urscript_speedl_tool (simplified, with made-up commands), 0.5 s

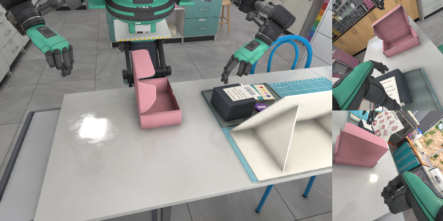R -297 333 560, -1 100 -7, 89 -2 -45, 0, tips 15 43 119, 23 47 124, 4 46 123, -10 42 59, -22 41 53. L 259 398 658, -2 100 4, 87 0 49, 91, tips 15 6 125, 23 -100 125, 7 -100 125, -9 -40 66, -21 -39 59. Base. Camera 1284, 1 65 76, 100 -2 0

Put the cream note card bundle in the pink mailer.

right: speedl(in_tool([0.000, 0.000, 0.000, 0.00, 0.00, 0.00]), a=5)
right: rq_move(255)
right: set_thumb([-0.009, -0.038, 0.022])
right: set_index([0.008, 0.019, 0.013])
right: set_middle([0.001, 0.021, 0.016])
right: set_ring([0.001, 0.004, -0.007])
right: set_little([-0.001, 0.004, -0.009])
left: speedl(in_tool([-0.021, 0.236, 0.034, -0.01, -0.06, 0.64]), a=5)
left: rq_move(14)
left: set_thumb([0.000, 0.000, 0.000])
left: set_index([0.000, 0.000, 0.000])
left: set_middle([0.000, 0.000, 0.000])
left: set_ring([0.000, 0.000, 0.000])
left: set_little([0.000, 0.000, 0.000])
set_base([0.000, 0.000, 0.000])
